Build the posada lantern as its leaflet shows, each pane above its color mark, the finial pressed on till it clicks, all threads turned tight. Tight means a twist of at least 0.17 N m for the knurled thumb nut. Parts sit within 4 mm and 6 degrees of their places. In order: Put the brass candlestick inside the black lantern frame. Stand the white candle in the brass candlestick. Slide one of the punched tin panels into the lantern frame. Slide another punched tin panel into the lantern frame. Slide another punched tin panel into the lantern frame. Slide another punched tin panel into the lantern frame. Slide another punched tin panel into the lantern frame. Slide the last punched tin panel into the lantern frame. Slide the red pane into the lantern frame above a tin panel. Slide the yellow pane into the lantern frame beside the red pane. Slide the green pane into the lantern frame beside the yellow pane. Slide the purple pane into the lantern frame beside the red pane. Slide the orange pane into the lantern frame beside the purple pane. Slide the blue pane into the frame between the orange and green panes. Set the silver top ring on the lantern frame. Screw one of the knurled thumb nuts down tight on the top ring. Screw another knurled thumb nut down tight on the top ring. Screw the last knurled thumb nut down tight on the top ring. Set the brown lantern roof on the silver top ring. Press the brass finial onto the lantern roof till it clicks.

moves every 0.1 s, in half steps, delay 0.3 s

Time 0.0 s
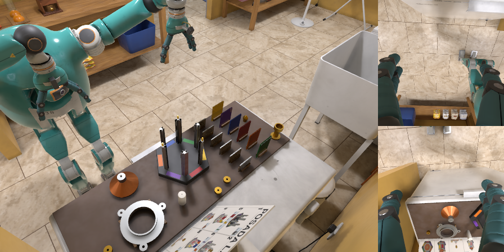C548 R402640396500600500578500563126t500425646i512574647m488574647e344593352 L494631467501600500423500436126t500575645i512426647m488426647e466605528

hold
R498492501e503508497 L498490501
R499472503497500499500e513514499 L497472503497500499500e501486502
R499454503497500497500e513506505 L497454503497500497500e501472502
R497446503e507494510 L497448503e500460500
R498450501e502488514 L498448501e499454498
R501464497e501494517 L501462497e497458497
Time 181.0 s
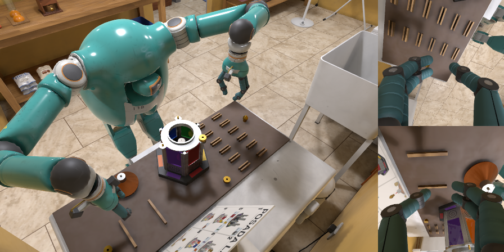C548 R455668318516598514436499577034t500474646i512525646m488525647e382634341 L546646425500600499414501552026t500522646i512479646m488479646e571602493

R470546443489500514500 L500500500502500499500
R480528461493500508500
R491514480
R498504495
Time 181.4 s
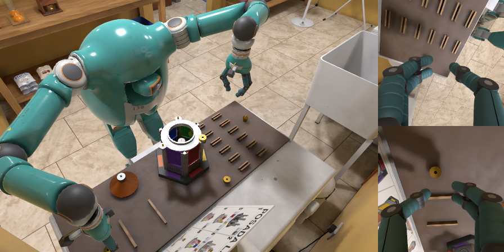C548 R447680303500600502436499577034t500474646i512525646m488525647e384636340 L547646427500600500414500552026t500522646i512479646m488479646e571603496

hold
R500500500
R500504500
R502516499
R503530501
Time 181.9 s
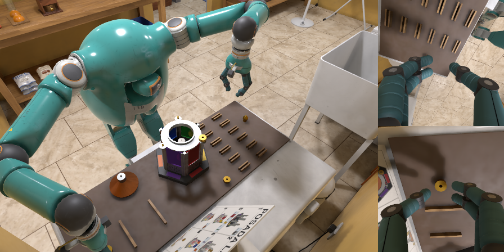C548 R445682301499600500436499577034t500474646i512525646m488525647e385636340 L547646427500600500414500552026t500522646i512479646m488479646e571603496

R503536501
R500532500
R500518500
R500506500
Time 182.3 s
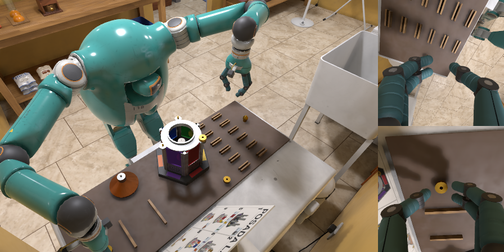C548 R446686301499600500436499577034t500474646i512525646m488525647e385639341 L547646427500600500414500552026t500522646i512479646m488479646e571603496

hold
hold
Rt500506500i500495500m500494500
hold
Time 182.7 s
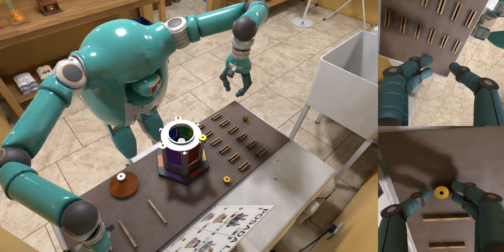C548 R446690301499600500436499577034t500474646i512525646m488525647e384640341 L547646427500600500414500552026t500522646i512479646m488479646e571603496

Rt500506500m500494500
Rt500506499i500495500m500494499
Rt500506499i500495500m500494499
Rt500506500i500495500m500494500
Rt500499500i500495500m500499500
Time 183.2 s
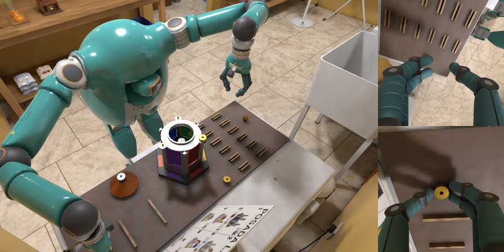C548 R446690301499600500436499577022t500481646i512520646m488519647e384640341 L547646427500600500414500552026t500522646i512479646m488479646e571603496

Rt500503499i500498499m500497499
Rt500509496i500495498m500494497
Rt500514494i500493497m500491496
R502488504500498500500t500514494i500492497m500491496
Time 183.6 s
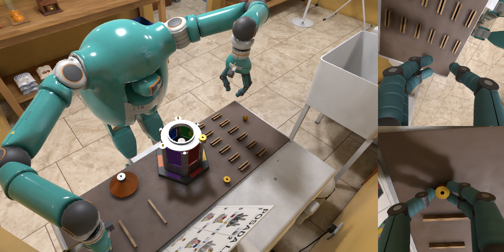C548 R446690301499600500436499577018t500481646i512517647m488517647e384640341 L547646427500600500414500552026t500522646i512479646m488479646e571603496

R505466511500494500500i500491497m500490497
R518442529499484498500
R533426558499468498500i500490497e502454495
R544422579500456500500e510444493 L500500500
